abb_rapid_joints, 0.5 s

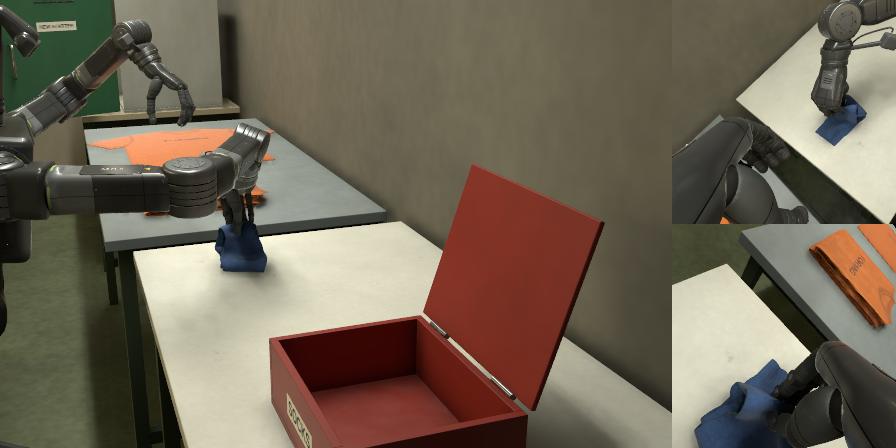R joints 96 22 -85 77 106 -73 -44, 529 -18 69, 2 -16 -99, -11 98 -16, 3, tips 16 32 125, 23 50 125, 3 52 126, -13 47 121, -28 49 109. L joints 110 59 -64 106 105 -89 29, 440 211 289, -18 -15 -97, -87 48 8, 52, tips 15 -13 124, 21 -80 125, 4 -81 125, -13 -80 122, -28 -83 109. Torso joints 203. Base. Camera 53 -1692 620, 38 87 -30, 92 -40 -1
T_ROB_R: MoveAbsJ [96.1,21.6,-84.8,76.8,106.3,-73.4,-43.7], vmax, fine, tool0;
T_ROB_R: g_MoveTo 3.4;
T_ROB_R: Set_thumb [16.3,32.1,125.1];
T_ROB_R: Set_index [23.3,49.5,125.5];
T_ROB_R: Set_middle [2.9,51.6,126.1];
T_ROB_R: Set_ring [-12.8,47.2,121.5];
T_ROB_R: Set_little [-27.8,48.8,109.0];
T_ROB_L: MoveAbsJ [110.5,59.0,-63.7,106.0,105.0,-89.1,29.1], vmax, fine, tool0;
T_ROB_L: g_MoveTo 52.4;
T_ROB_L: Set_thumb [14.9,-13.0,124.2];
T_ROB_L: Set_index [21.2,-80.3,125.4];
T_ROB_L: Set_middle [4.0,-80.5,125.2];
T_ROB_L: Set_ring [-13.0,-80.3,121.9];
T_ROB_L: Set_little [-27.5,-83.1,109.1];
Set_torso [203.4];
Set_base [0.0,0.0,0.0];

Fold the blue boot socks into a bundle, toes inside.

T_ROB_R: MoveAbsJ [95.2,14.1,-87.5,70.7,102.8,-74.1,-43.6], vmax, fine, tool0;
T_ROB_R: g_MoveTo 0.0;
T_ROB_R: Set_thumb [16.7,53.8,117.9];
T_ROB_R: Set_index [20.2,38.0,120.9];
T_ROB_R: Set_middle [4.0,44.5,122.5];
T_ROB_R: Set_ring [-12.5,47.5,122.0];
T_ROB_R: Set_little [-27.7,48.7,109.0];
T_ROB_L: MoveAbsJ [110.5,58.9,-63.7,106.0,105.0,-89.0,29.1], vmax, fine, tool0;
T_ROB_L: g_MoveTo 52.3;
T_ROB_L: Set_thumb [15.0,-13.1,124.2];
T_ROB_L: Set_index [21.2,-80.5,125.4];
T_ROB_L: Set_ring [-13.0,-80.5,121.9];
T_ROB_L: Set_little [-27.7,-82.5,109.1];
Set_base [0.1,-0.2,0.0];
